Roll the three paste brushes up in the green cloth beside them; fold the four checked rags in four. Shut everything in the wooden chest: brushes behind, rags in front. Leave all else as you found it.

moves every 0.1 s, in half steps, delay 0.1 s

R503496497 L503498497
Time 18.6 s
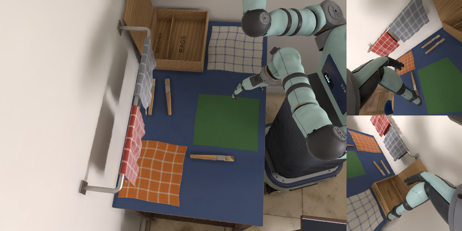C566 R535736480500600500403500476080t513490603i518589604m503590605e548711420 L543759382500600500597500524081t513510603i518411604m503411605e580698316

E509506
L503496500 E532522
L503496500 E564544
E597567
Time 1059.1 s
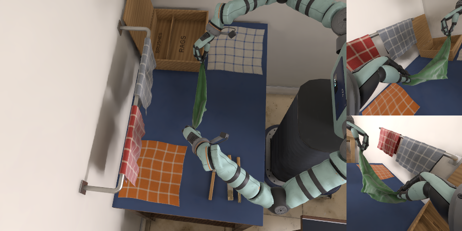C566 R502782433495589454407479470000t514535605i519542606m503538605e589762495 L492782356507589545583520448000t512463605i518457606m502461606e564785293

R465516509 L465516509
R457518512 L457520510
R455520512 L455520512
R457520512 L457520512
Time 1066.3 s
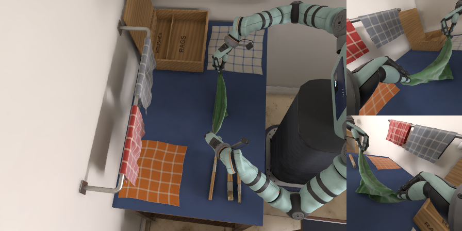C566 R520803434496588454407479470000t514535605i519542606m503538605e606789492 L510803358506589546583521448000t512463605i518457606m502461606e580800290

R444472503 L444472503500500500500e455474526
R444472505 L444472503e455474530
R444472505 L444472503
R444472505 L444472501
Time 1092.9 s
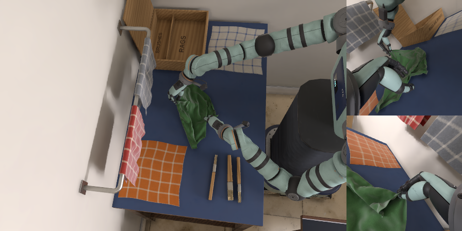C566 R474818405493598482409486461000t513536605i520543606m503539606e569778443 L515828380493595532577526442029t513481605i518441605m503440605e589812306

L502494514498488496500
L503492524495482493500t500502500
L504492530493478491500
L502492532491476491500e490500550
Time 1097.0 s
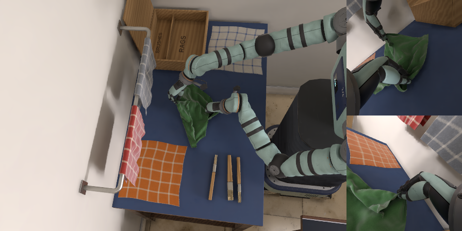C566 R474818405493598482409486461000t513536605i520543606m503539606e569778443 L515836399500598517600500497000t512467606i519455606m503458605e575804326

Lt500496499m500503500
Lt501490497i499505498m500500499
Lt501486496i499508497m500500499
Lt501483495i498510497m500502499
hold
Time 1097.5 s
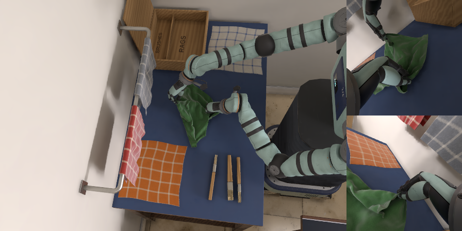C566 R474818405493598482409486461000t513536605i520543606m503539606e569778443 L515836399501598517600500497000t513466606i519456606m503459604e575804326

hold
Li499510496
Lt502483494
Lt502482494i500511496m501504499
hold
L502500500
hold
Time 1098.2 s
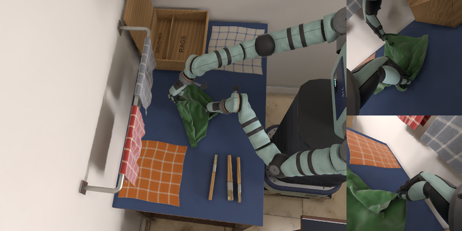C566 R474818405493598482409486461000t513536605i520543606m503539606e569778443 L515836399501598517600500497000t512467606i519457606m504460605e575804326

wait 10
R502498502498500502500t501520492i496487494m501492496 L504498499t502479493i498512495m500504498
Rt502522490i496486493m501492495 L504492499t503473490i497516493m500506497e489492495
R500500502497500504500t502523490i495485493 L506484499t503471488m500507496e485488492
R497502504497500508500 L508478499e487490492
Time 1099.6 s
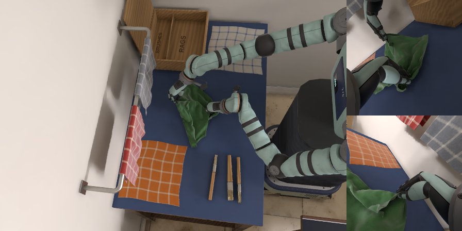C566 R474818405492598481409485461000t513537605i521542605m502539606e569778444 L515835399501598517600500497000t511466606i520459605m503459606e574803325

R499506506497500508500 L510474499i497515493e487490494
R499506504497500508500 L512474498500502498500m503509496e487490494
R499504504497502510500 L512474496499504496500e489490495
R497502504495504511500 L512476496501508492500i498516492
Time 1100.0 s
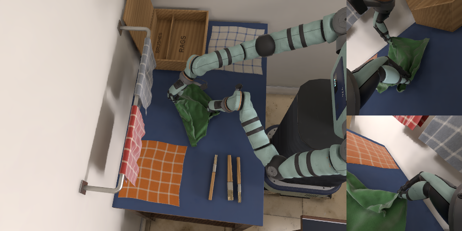C566 R472820406485597479410478462000t512537605i519542606m502539606e570781445 L517830399501598517600499496000t510465605i518459605m504458606e572801324

R497502504495506511500 L513478494500512486500
R499502504495508509500 L515478494500514482500
R499500504497508508500 L515480494499514480500
R499500504497506508500 L515482494502514482500
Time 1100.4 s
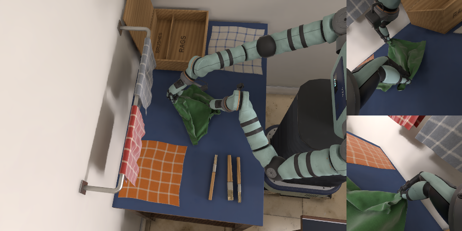C566 R471821407477595477410470467000t512537605i519542606m502539606e572784446 L520826398514598517598488487000t512466606i518458605m507459606e570800323

R500500502497506506500 L511486495500510486500
R500498502499504504500 L508492497499506492500
L504494499501504496500
R504498499500500502500 L502496498
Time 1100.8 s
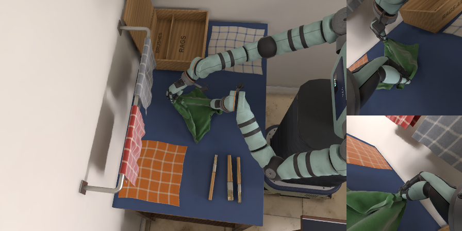C566 R470822408473593476411466471000t512537605i519542606m502539606e573785446 L523824397524596516596480480000t511466606i518458605m507458607e569799322

hold
R504496499
hold
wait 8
L512496496
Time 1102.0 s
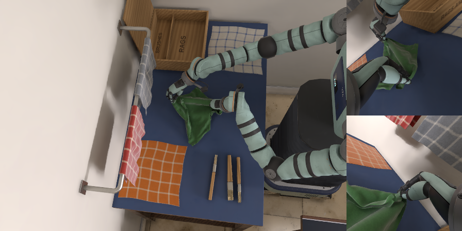C566 R470822408472593476411466471000t512537605i519542606m502539606e573785446 L523824397524596516596479479000t511466606i518459605m507458607e569799322

L522496495
R506494499 L524496495
L524498495
L516498496
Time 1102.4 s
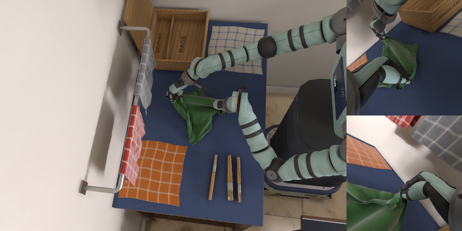C566 R470822408472593476411466471000t512537605i519542606m502539606e573786446 L526824396524596517596480479000t511466606i518459605m507458607e571801321

hold
R502496498
hold
hold
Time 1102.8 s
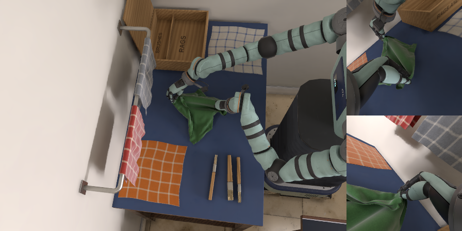C566 R470822408472593476411466471000t512537605i519542606m502539606e573785446 L527824396524596516596479479000t511466606i518459605m507458607e572801321

L512496498
L522496497
L520498497
hold
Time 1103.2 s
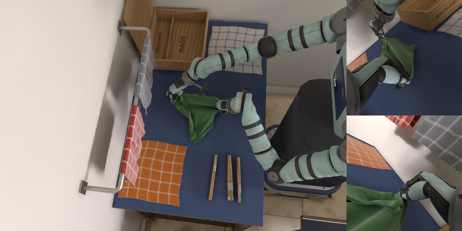C566 R470822408472593476411466471000t512537605i519542606m502539606e573785446 L530824396524596517596480479000t511466606i518459605m507458607e573802320

hold
hold
L512496498
L520496497
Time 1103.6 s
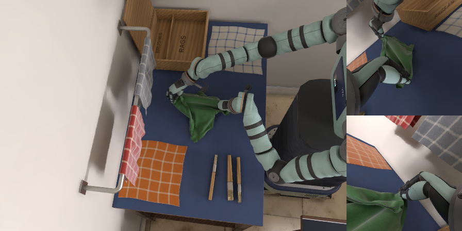C566 R470822408472593476411466471000t512537605i519542606m502539606e573785446 L531824396524596517596479480000t511466606i518459605m507458607e573803320

L516498498
L508498499
hold
hold
L514498498
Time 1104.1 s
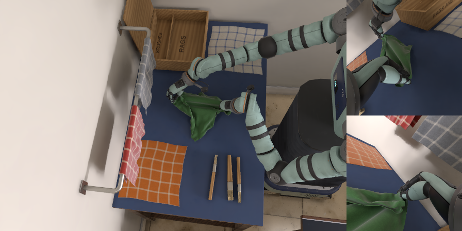C566 R470822408472593476411466471000t512537605i519542606m502539606e573785446 L533824395524596516596479480000t511466606i518459605m507458607e574803319

L522496497
L518496498
hold
hold
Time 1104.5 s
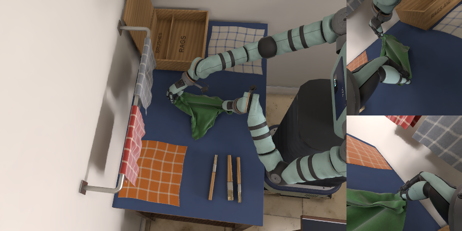C566 R470822407472593476411466471000t513536605i519542606m502539605e573786446 L535824395524596516596480480000t511466606i518458605m507458607e575804319

hold
L512498498
L520498497
L518498498
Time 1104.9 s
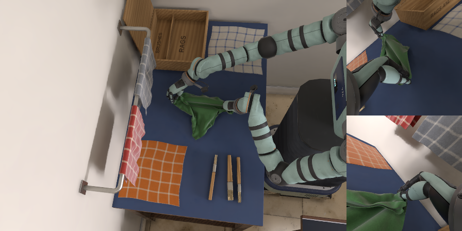C566 R470822407473593476411466471000t513536605i519542606m502538605e573786446 L537824395524596517596480480000t511466606i518458605m507457607e576805319

hold
Rt502524490
L506500501
hold
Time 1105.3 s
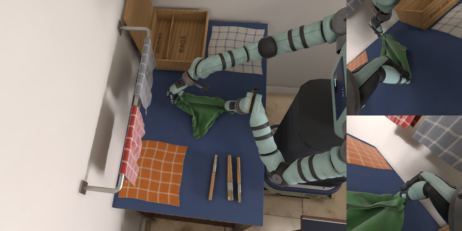C566 R470822407473593476411466471000t513536605i519543606m503537605e573786446 L537824395524596517596480480000t511466606i518458605m507457607e576805319

L514498498
L522498497
L520498497
hold
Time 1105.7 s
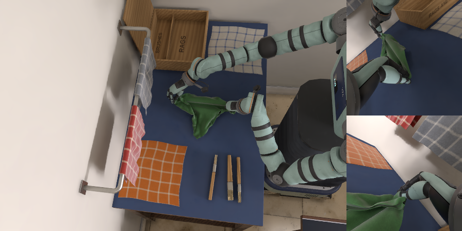C566 R471822407473593476411466471000t514535606i519542606m503537604e573786446 L539824394523596517596480480000t511464605i518457606m508455608e577806318

hold
L508500501
hold
L512498500
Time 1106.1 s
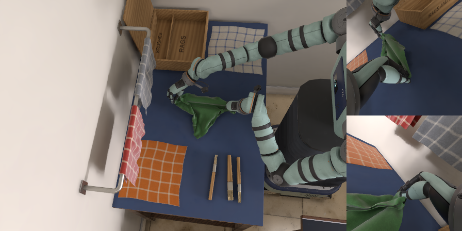C566 R470822407473593476410466471000t514535606i519543606m503536604e573786446 L539824394524596517596480480000t511463605i518456606m508455608e577806318

L520498499
L522500499m496513493
hold
Rm501496498
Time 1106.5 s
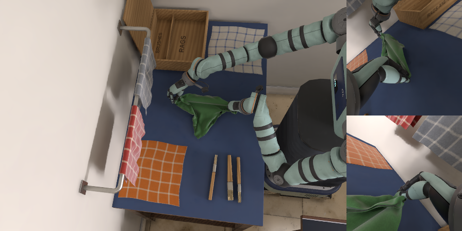C566 R471822407473593476410466471000t514534606i519542606m503535603e573786446 L541824394523596517596480480000t510462605i518455606m502453609e578806318

R498494502
Ri497485493
Rt500527489
hold
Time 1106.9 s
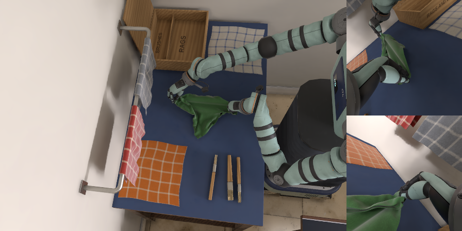C566 R471822407473593476410466471000t516533606i518542605m504534604e573786446 L541824394523596516596480480000t510461605i518455606m501453609e578806318

hold
hold
hold
hold
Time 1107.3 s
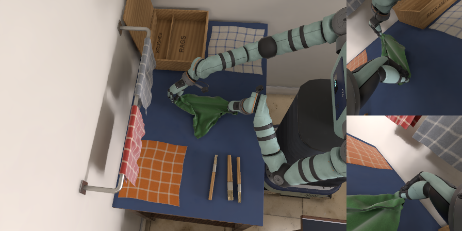C566 R471822407473593476410466471000t516533606i517541605m504533603e573786446 L541824394523596516596480480000t510460604i518454607m500453608e578806318

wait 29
L508498499502496500500
L508498499504492501500
L510500499506486503500
L510500499509478505500
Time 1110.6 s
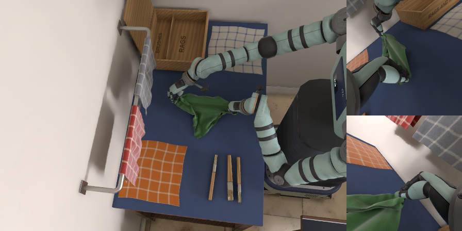C566 R471822407473593476410466471000t516533606i517541605m504533603e573786446 L541824394521596520597482483000t510460604i518454607m500453608e580808318

L510500497511474507500
L510500497513474508500
L510500499513474510500
L510500499513472510500e524514497
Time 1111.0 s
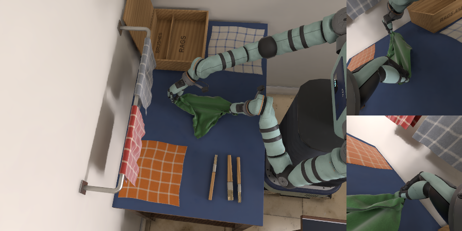C566 R471822408473593476410466471000t516533606i517541605m504533603e573786446 L541824394510594531599489501000t510460604i518454607m500452609e586811317

L510500497511472511500
L510498497509472511500
L510498499508472513500t505478490
L510500501506474515500
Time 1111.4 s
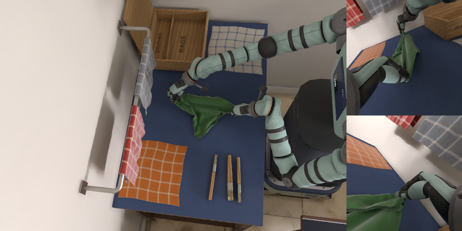C566 R471822407473593476411466471000t516533606i517541605m504533603e573786446 L541824394494592539598498521000t510460604i519454607m500452609e591814318

L510500501504474514500
L510498499504476514500
L510498499503482510500
L508500499501488506500e507502507
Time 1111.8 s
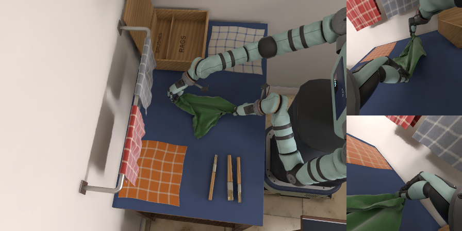C566 R471822408473593476411466471000t516533606i517541605m504533603e573786446 L541824394476589540592507538000t510460604i518454607m500452609e596817321

hold
L506498499500498500500
hold
hold
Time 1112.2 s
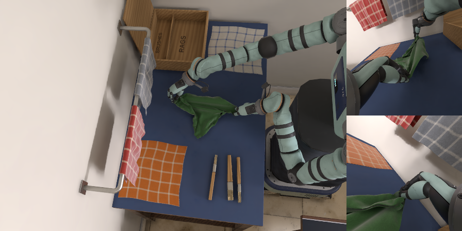C566 R471822407473593476411466471000t517533606i517542605m504533603e573786446 L541824394473588539590509542000t509460604i518455606m500452609e596816321

hold
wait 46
L504498498498502498500
R500496500t499526490m500499499 L502500498496506497500t506479491i497519492
R500498500t498525490i499486494 L500504500493512495500t506480492
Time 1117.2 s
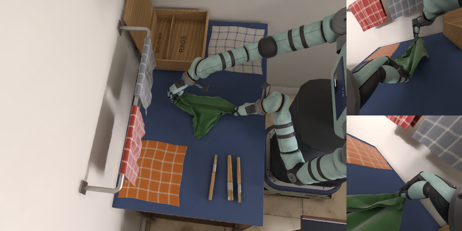C566 R471822407473593476411466471000t517532606i517542605m504533603e573786446 L541825394475589538592509538000t510461604i519456606m500452609e595816320

R500500500i499487494 L496506501491518493500t505481492i497517492m504515492
R500502500t498524491 L492506501489520491500t505481492i497516493m504514493
R500502502m499500500 L492506501489522489500i496515493
R500502502 L492506501487522492500t504482493
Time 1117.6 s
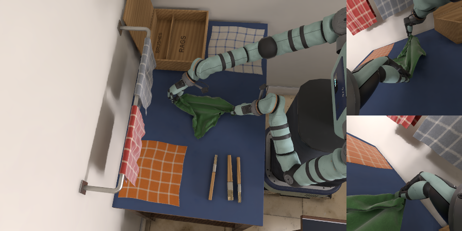C566 R470823408472593476411466471000t516532606i517541605m504532602e573786446 L539826395485593535597506525000t510460604i519456606m506453609e590814318

R502500500t498524491i499489495m500501500 L490508501487522492500i497516493e464480488
R502500500m500502501 L490510501487522494500e462478487
R504500499 L490512501487522496500i495515494
R506500499 L490514501485522496500
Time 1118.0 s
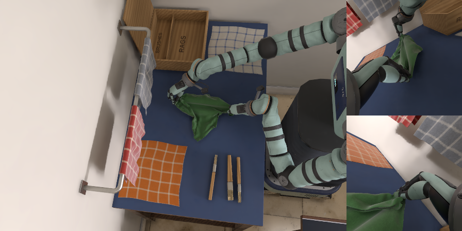C566 R470824407472593476411466471000t517532606i522540605m504533603e573786446 L537829395494596527600504508000t511461605i521456606m507453609e583810316

R506500501i495491496 L490516503485522496500
L490514503485522496500
R504498499 L490512501488520498500i495513494
R506498499 L494508501492514497500
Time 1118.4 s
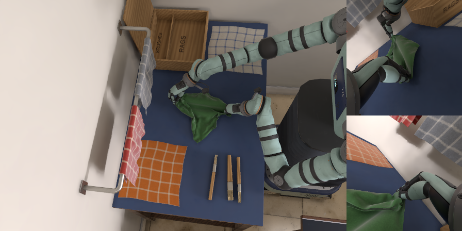C566 R471825408472593476411466471000t516532606i522539605m504534603e574787446 L534833395500599517600501492000t510461605i520457606m507454608e578806315

L498504500494510499500t504482493
R504496499 L500500500i500515494m498512494
hold
hold
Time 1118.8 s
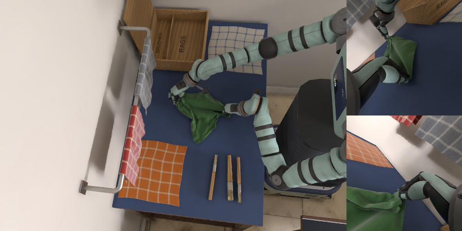C566 R471825408472593476411466471000t516532606i522539605m504534603e574787446 L534834395502599514599500488000t508462605i518457606m502454608e576805315

Lt506482493i499513494m501511494
Lt505493497i499504498m502503496
Lt504511500i501489501m501489499
Lt506516500i502487500m501486498
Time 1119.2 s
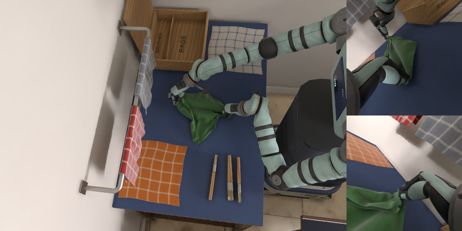C566 R471825408472593476411466471000t516532606i522540605m504534603e574787446 L534834395502599514599500488000t508463604i517455606m503452607e576805315

Lt505521500i501481500m501486498
Rt498523492 Lt502514500i500488499
Lt500507500i500494500m501497500
Rm500498499
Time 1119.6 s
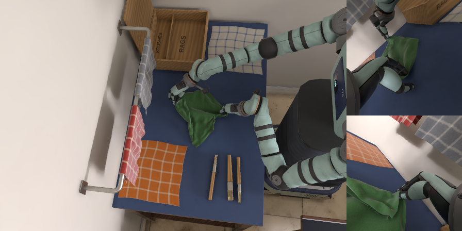C566 R471825408472593476411466471000t516533606i522540605m504535603e574787446 L534834395502599514599500488031t513482605i517439605m504439605e576805315

Li500501500
Lt500499500
Lt500499500
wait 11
L502492498
L501486496502504502500
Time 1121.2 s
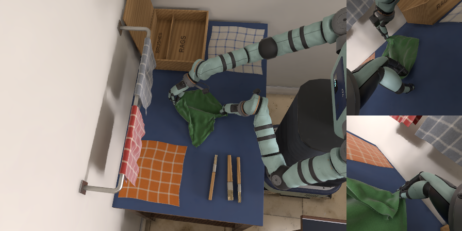C566 R471825408472593476411466471000t517533606i522540605m504535604e574787446 L534834395502599514599500488030t513482605i517439605m504439606e576805315

L501480496502506504500
L501474492505508505500
L500470488507512507500e488486469
L498472486507514509500e485482464
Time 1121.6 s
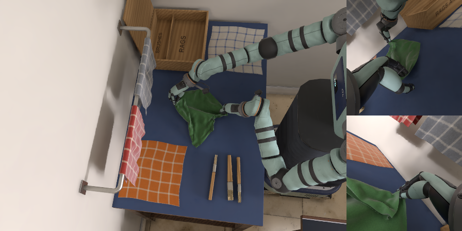C566 R471825408472593476411466471000t517533606i522540605m504535604e574787446 L534829394498598517598505481030t513482605i517439605m504439606e575803310

L495478480507516509500
L493484475507518507500
L488488471509520507500
L488490469509520509500
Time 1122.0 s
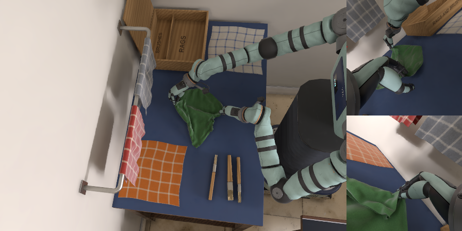C566 R471825407472593476411466471000t517533606i522540605m504535604e574787446 L532826389495597523594512468030t513482605i517439605m504439606e574799299

L488490471509520509500
L491490475509518507500
L493494481507514505500
L496496486504508503500
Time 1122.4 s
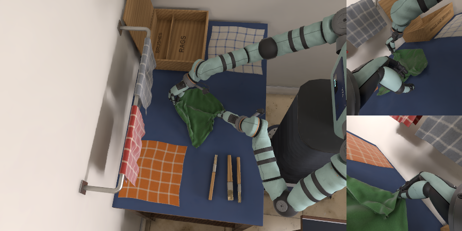C566 R471825407472593476411466471000t516533606i522540605m504535604e574787446 L529824383493595530588520457030t513482605i517439605m504439606e575794289

L499496494502504502500
L500496500500502500500
hold
L502498500
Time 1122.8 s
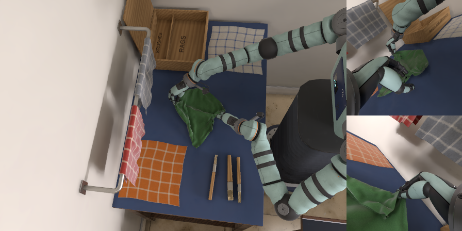C566 R471825407472593476411466471000t516533606i522540605m504535604e574787446 L528824382493595531587521455030t513482605i517439605m504439606e575794288

hold
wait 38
L500498502498506500500t500501500i500499500m500499500
L497498504494514501500
L491496507492524501500
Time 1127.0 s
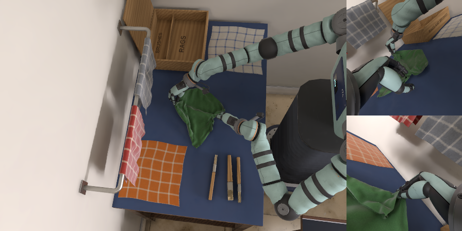C566 R471825407472593476411466471000t517533606i522540605m504535604e574787446 L528824382494595530586520452031t513482605i517439606m504439606e573792287

L487496510490530501500
L489496509490532499500
L489496509488532500500
L489494509488532502500
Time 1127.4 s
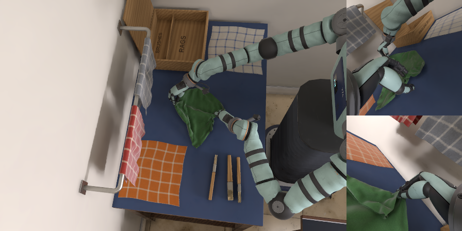C566 R471825407472593476411466471000t517533606i522540605m504535604e574787446 L526824384500597523572516433032t513483605i517438606m504438606e565782289

L489494507490532501500
L489498507490532501500
L489500509488532504500
L490502513488532504500
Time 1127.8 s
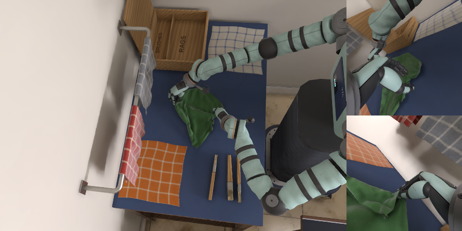C566 R471825407472593476411466471000t517533606i522540605m504535604e574787446 L523825386503599514553511416032t513483605i517438606m504438606e559774292

L490504513490532503500
L491506511491532505500
L491508511491532505500
L493508511491530505500
